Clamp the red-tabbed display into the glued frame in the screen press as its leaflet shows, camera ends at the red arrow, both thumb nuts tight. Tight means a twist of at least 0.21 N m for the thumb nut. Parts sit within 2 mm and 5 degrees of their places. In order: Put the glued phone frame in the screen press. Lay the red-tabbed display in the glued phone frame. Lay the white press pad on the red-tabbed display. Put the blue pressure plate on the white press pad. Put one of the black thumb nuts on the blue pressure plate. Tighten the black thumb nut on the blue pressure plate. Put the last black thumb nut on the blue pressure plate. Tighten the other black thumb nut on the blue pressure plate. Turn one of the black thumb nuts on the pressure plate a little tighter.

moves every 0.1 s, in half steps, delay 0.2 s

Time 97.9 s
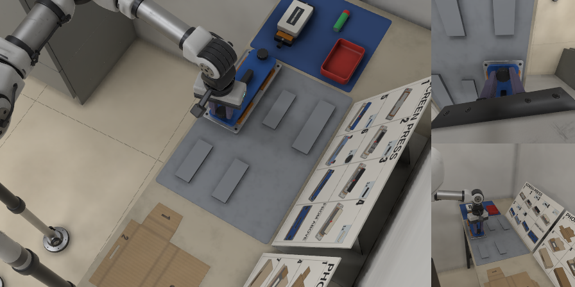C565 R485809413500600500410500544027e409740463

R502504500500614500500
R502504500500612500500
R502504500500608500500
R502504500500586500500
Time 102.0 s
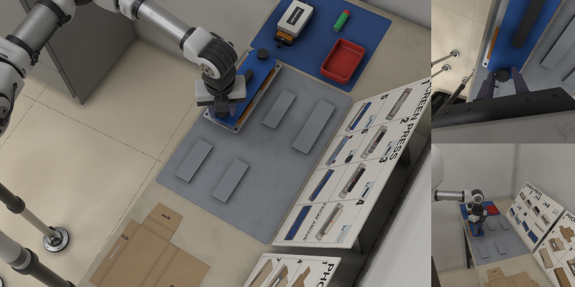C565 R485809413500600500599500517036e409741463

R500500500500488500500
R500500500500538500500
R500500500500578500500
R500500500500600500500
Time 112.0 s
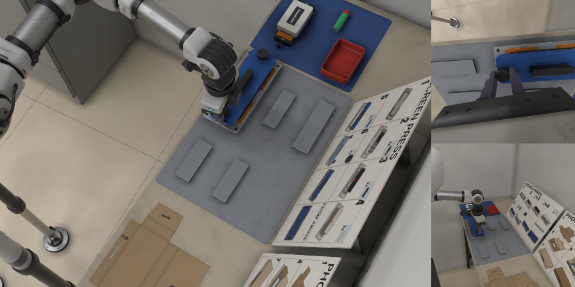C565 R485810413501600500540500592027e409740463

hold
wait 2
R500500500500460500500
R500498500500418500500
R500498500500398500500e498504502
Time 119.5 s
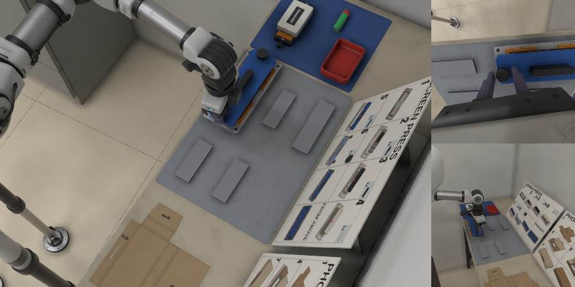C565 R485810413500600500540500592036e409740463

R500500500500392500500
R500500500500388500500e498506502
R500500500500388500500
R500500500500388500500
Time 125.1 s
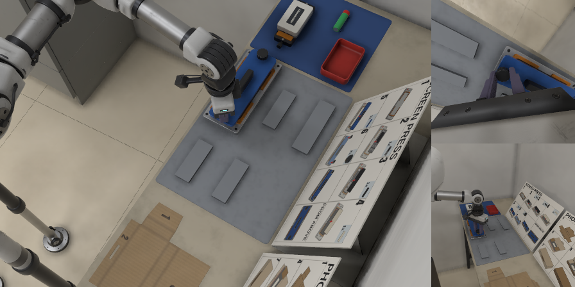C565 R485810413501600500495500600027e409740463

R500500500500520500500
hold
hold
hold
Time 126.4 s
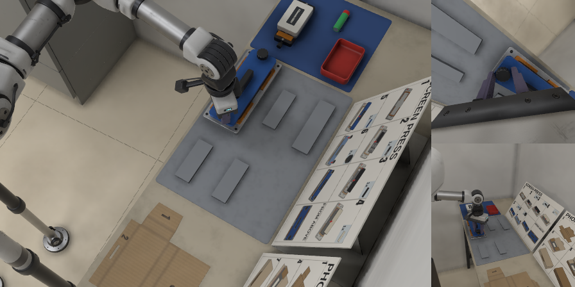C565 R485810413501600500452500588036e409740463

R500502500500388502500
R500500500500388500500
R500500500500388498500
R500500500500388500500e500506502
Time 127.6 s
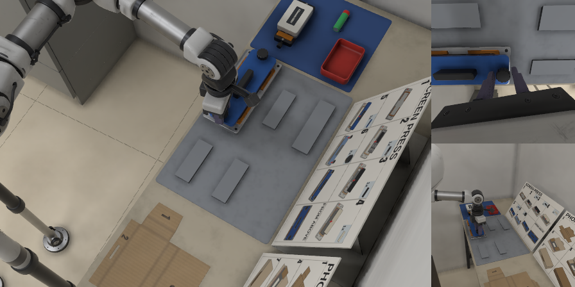C565 R485810413500600500486500401036e409740463

R500500500500388500500
R500500500500388500500
R500498500500388500500
R500500500500388500500
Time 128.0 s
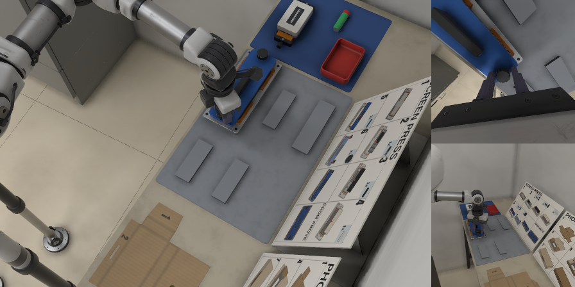C565 R485810413500600500564500423036e409741463

R500500500502388500500
R500500500500388500500e502504498
R500500500500388500500
R500500500500394500500
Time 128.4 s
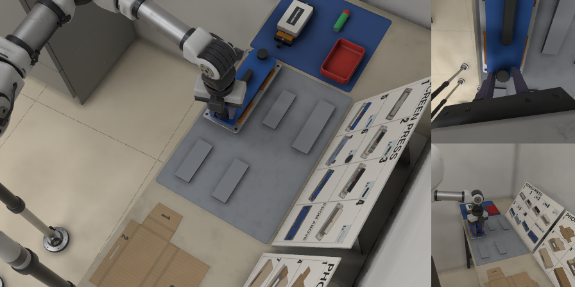C565 R485810413500600500599500485036e409741463

R500500500500406500484
R500502500500444500500
R500500500500488500500
R500500500500538500500
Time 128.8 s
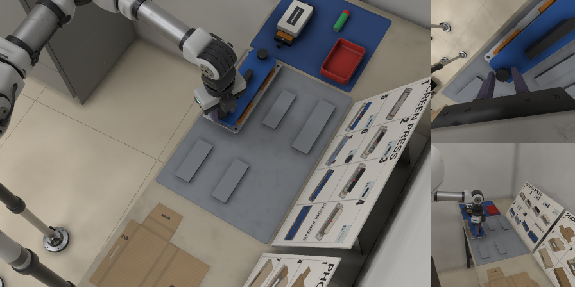C565 R485810413501600500583499556036e409741463

R500500500500578500500
R500500500500600500500
R500500500500608500500e498506502
R500500500500610500500
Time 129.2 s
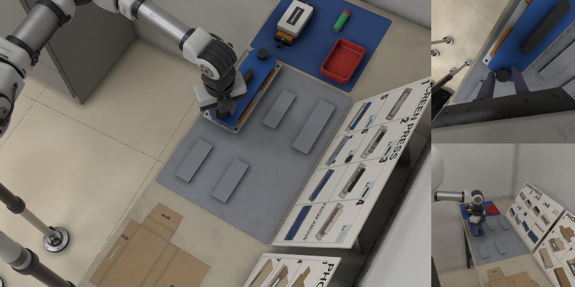C565 R485810413501600500598499522036e409741463

R502500500500612500500
R502500500500612500500
R502500500500612500500
R502500500500612500490
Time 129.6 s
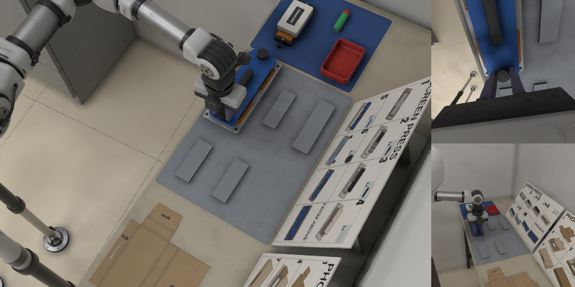C565 R485810413500600500576500435027e409741463

R502500500500612500500
R502500500500612500500
R502500500500612500500
R502500500500612500500
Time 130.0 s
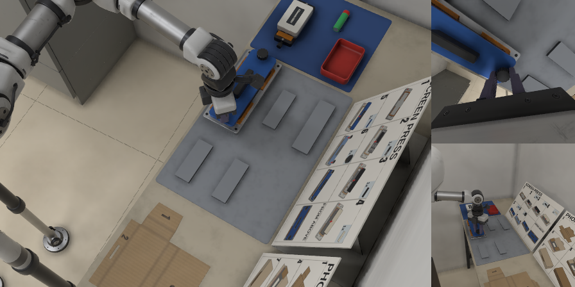C565 R485810413500600500514500401027e409741463

R502500500500614500500
R502500500500614500500
R502500500500612500500
R502500498500612500500
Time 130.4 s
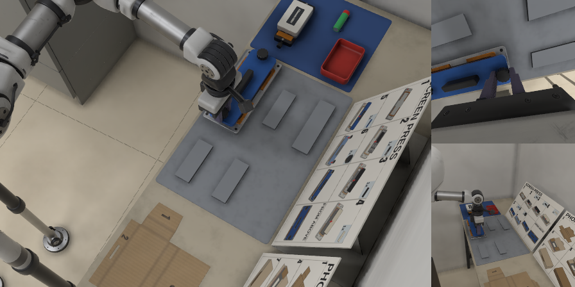C565 R485810413500600500435500424027e409740463

R502500498500612500500
R502500500500612500500
R502500500500612500500
R500502500500612500500
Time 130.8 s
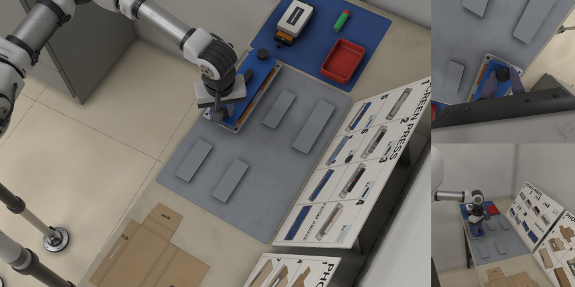C565 R485810413500600500400500496027e409740463

R500502498500612500500
R500502498500612500500e500506500
R500502500500612500500
R500502500500612500500
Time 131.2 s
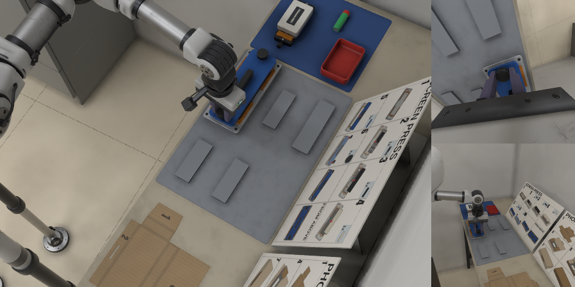C565 R485810413500600500430500571027e409740463

R500502500500612500500
R500502500500606500500
R500502500500594500514
R500502500500558500509
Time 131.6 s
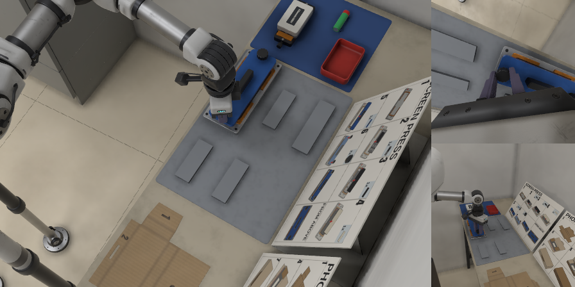C565 R485810413501600500514500599027e409740463

hold
hold
hold
R500500500500500500500
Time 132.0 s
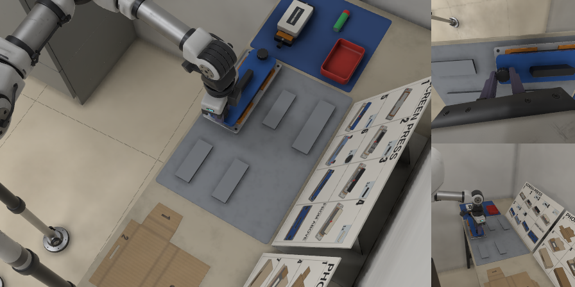C565 R485810413501600500539500592031e409740463

hold
hold
R500498500500470500500
R500498500500436500500
R500500500500410500500
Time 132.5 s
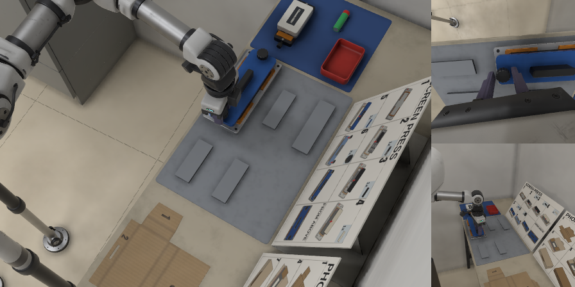C565 R485810413501600500537500593036e409740463

R500500500500396500500e498506502
R500500500500390500500
R500500500500388500500
R502500500500388500500
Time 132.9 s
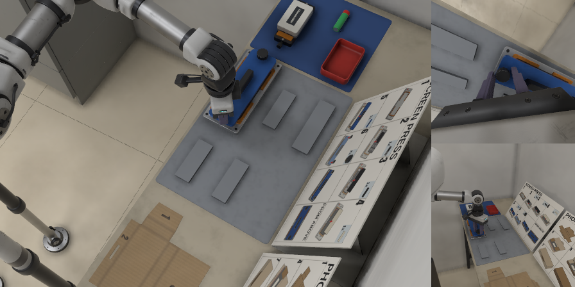C565 R485810413501600500480500598036e409740463

R500500498498388500500
R500500500498388500500e498504502
R500500500500388500500
R500500500500388500500
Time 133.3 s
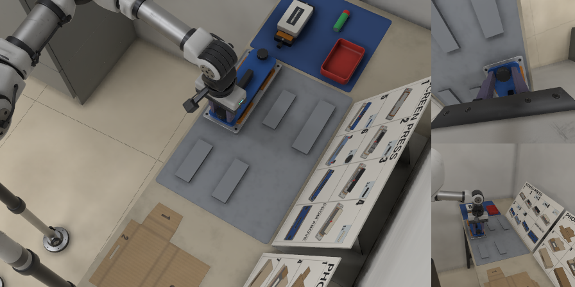C565 R485810413500600500414500551036e409740462

R500500500500390500500e500502500
R500498500500404500500
R500498500500424500484
R500500500500458500500
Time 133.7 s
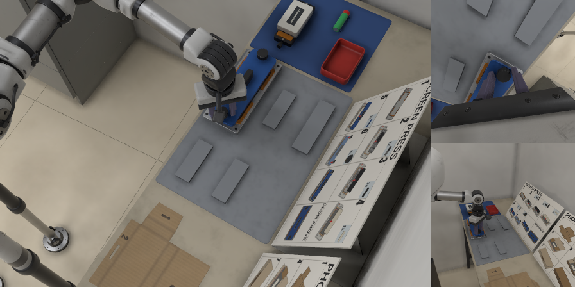C565 R485810413500600500404500471036e409740463

R500502500500492500500
R500500500500536500500
R500500500500574500500
R500500500500590500500
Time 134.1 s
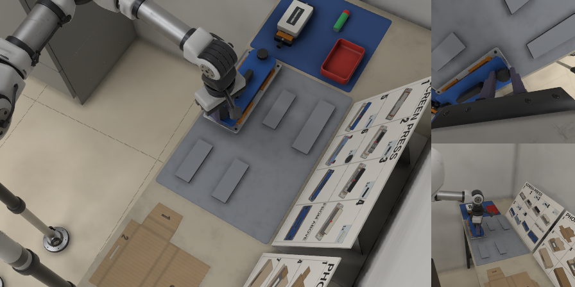C565 R485810413500600500420500441028e409740463

R500500500500592500500
R502500500500594500490
R502500500500594500500
R502500500500592500500
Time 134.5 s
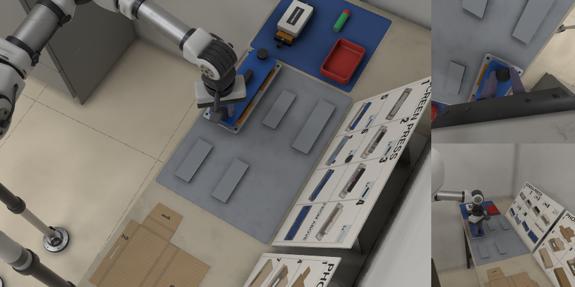C565 R485810413500600500400500496027e409740463

R502500500500590500500
R502500500500572500500
R502500500500550500500
R502500500500526500500
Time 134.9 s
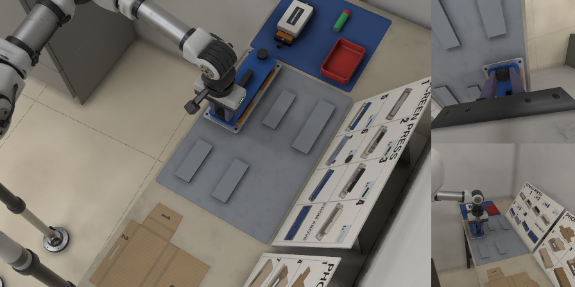C565 R485810413500600500424500565027e409740463

hold
R502500500500502500500
hold
R502500500500504500500
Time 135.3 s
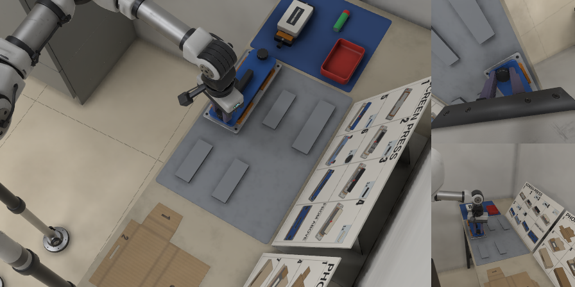C565 R485810413500600500436500577027e409740463

R502500500500522500500
R502500500500542500500
R502500500500546500500
R502500500500540500500
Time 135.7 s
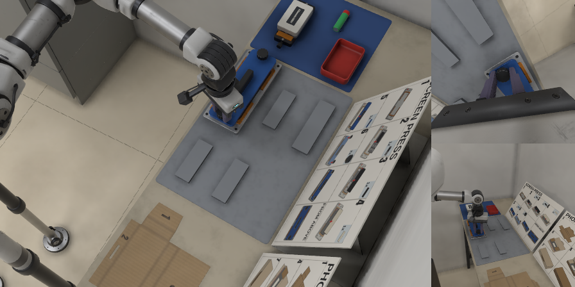C565 R485810413500600500441500581027e409740463

R502500500500526500500
hold
hold
R502500500500504498500
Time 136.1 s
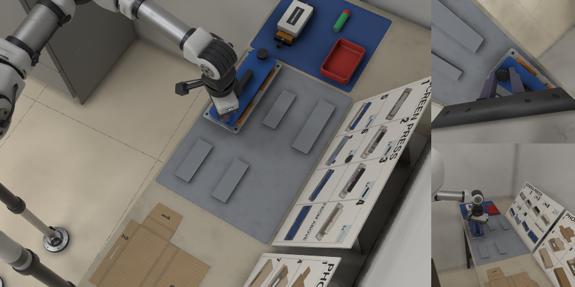C565 R485810413500600500466500594027e409740463

R502500500500508498500
R502500500500522500500
R500500500500532500500
R500500498500524500500
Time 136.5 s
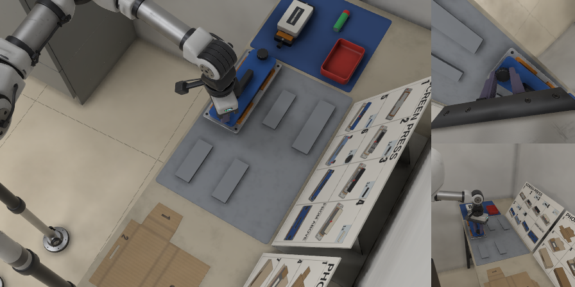C565 R485810413500600500468500595027e409740463

hold
hold
hold
hold
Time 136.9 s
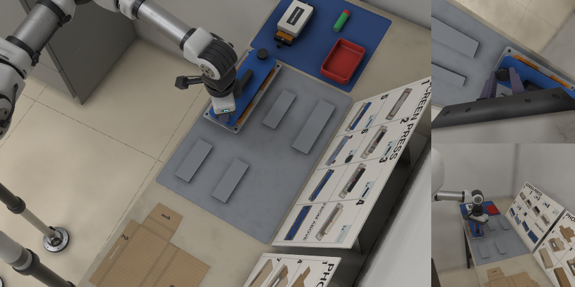C565 R485810413500600500482500598027e409740463

R500500500500502500519
hold
hold
hold
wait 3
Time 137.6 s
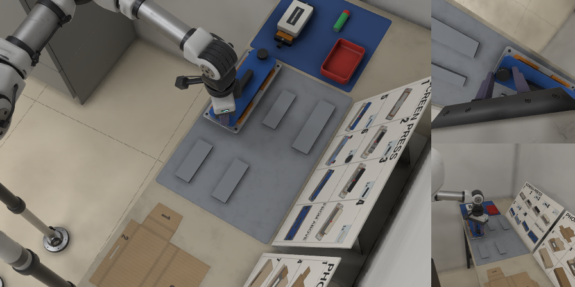C565 R485810413500600500483500599045e409740462

hold
R500490500500496500500
R500478500500492500500
R501464504500486500500
R506456510500480500500
R514462522500472500500
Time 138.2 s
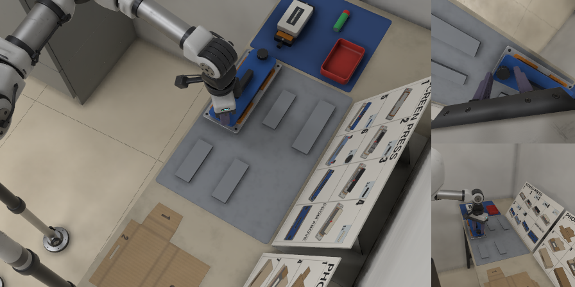C565 R485808413500600500480500598046e409739462

R519476533500464500500
R524486538500462500500
R527490541500462500500
R527494541500462500500
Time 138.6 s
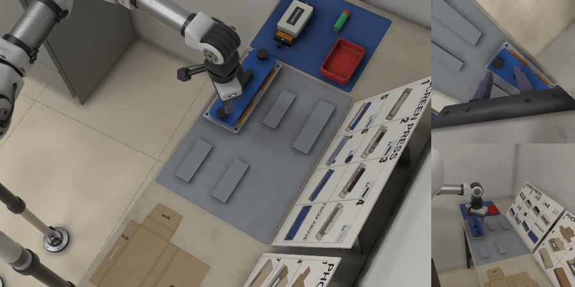C565 R488800418500600500461500592046e409735462

R525496543500460500500
R525498545500460500500
R527498545500462500500
R527500543500462500500
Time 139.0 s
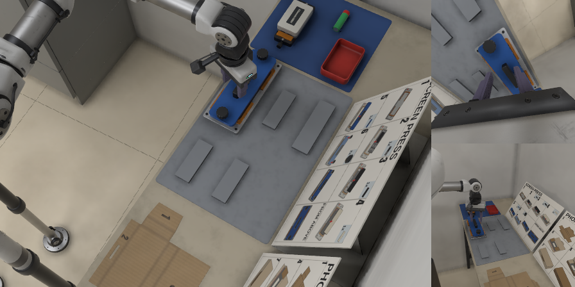C565 R494799428500600500433500574046e410734462

R527500543502462500500
R527500545502462500500
R527500545500462498500
R527504543500462498500
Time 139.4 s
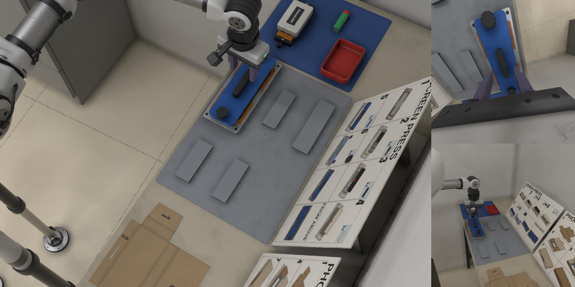C565 R499799436499600500417500555046e412734460

R527504543500462500500
R527506543500462500500
R526510541502462500500
R523516536502464498500
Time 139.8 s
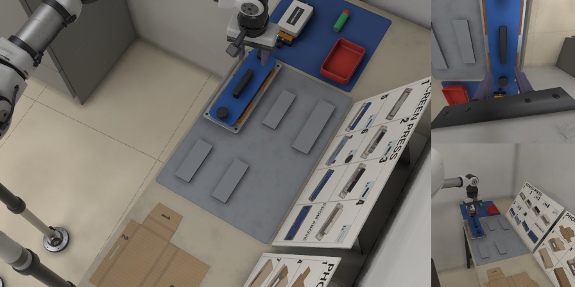C565 R505799446499600500404500529046e416735459

R518524531500466498500
R512534521500472500500
R506540510500480500500
R502536500500488500500
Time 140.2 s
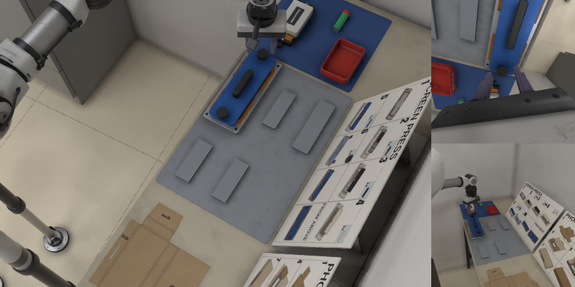C565 R510803453500600500400500503046e419738456

R500526500500494500500
hold
R500502500
R500500500500500498474
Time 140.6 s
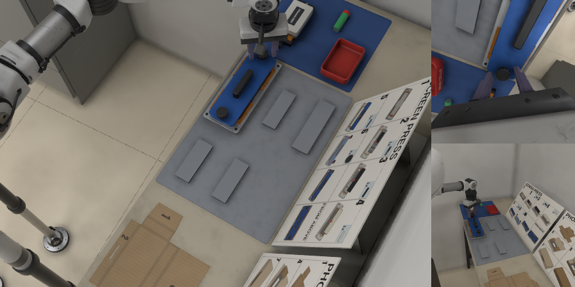C565 R511810455499600500400499492046e421742455

R500500500
hold
hold
hold
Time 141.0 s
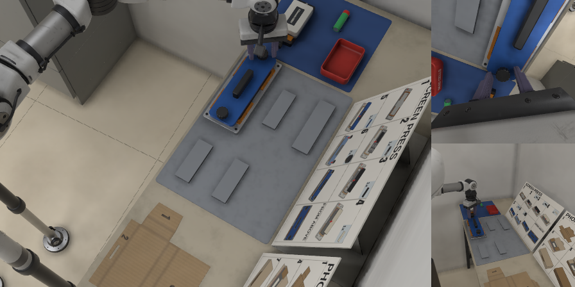C565 R511810455500600500400500492046e420742456

hold
hold
hold
R500500500500536500490
R500500500500574500500
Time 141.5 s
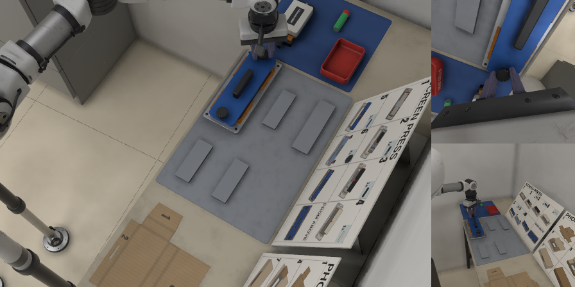C565 R511810455500600500400500492028e420742456

R500500500500590500500
R500500500500592500500
R500500500500592500500
R500500500500592500500
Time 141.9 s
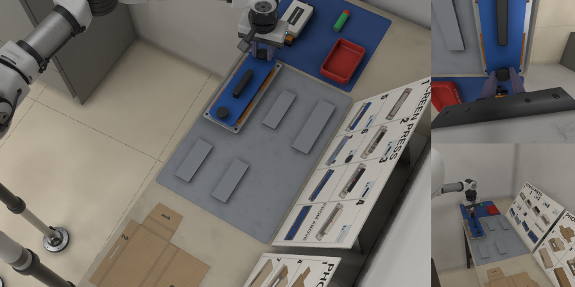C565 R511810455500600500409500542028e420742456

R498500500500592500500
R498500500500588500500
R498500500500562500500
R498500500500532500500
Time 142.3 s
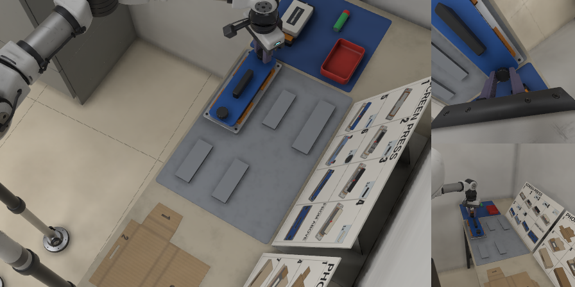C565 R511810454500600500455500589027e421743456

R498500500500518500500
R500500500500516500500
R500500500500516500500
R500500500500514500500
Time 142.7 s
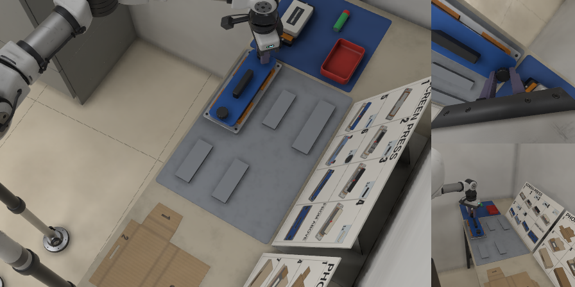C565 R511810454500600500477500597028e420743456

R500500500500510500500
hold
hold
R500500500500502500519
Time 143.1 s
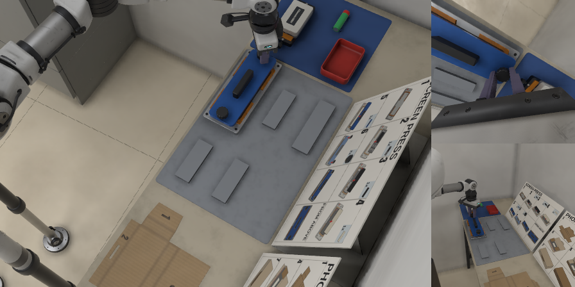C565 R511810454500600500484500599027e420743456

hold
hold
hold
hold
hold
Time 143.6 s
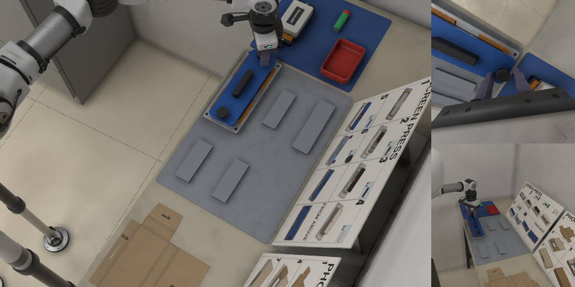C565 R511810454500600500485500599046e420743456

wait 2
R500492500
R500482500
R500464500
R498448500500500500534
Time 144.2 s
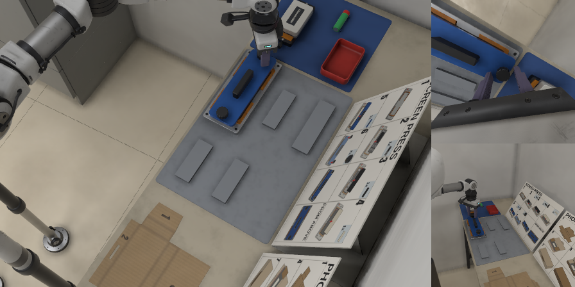C565 R511809454500600500485500599046e420743456

R491430496
R481420492
R471418485
R461424481
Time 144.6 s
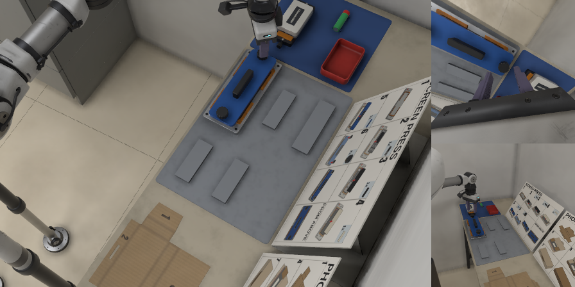C565 R509795454500600500485500599054e418735457

R462436479
R469450483
R478468489500500502500
R487482495
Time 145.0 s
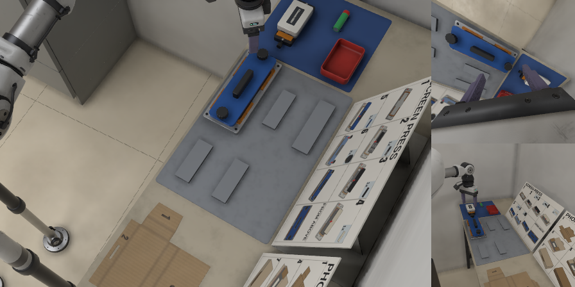C565 R502782450500600501485500599080e412728459

R495490497
hold
hold
hold
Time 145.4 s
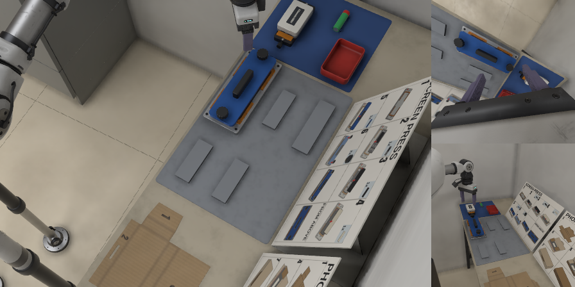C565 R499778449500600500485499599080e410725460

hold
hold
hold
hold
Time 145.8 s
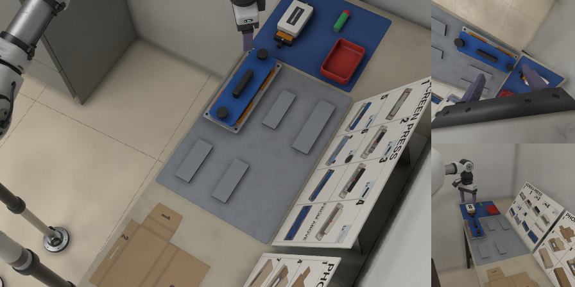C565 R499778449500600500485500599080e410725460

hold
hold
hold
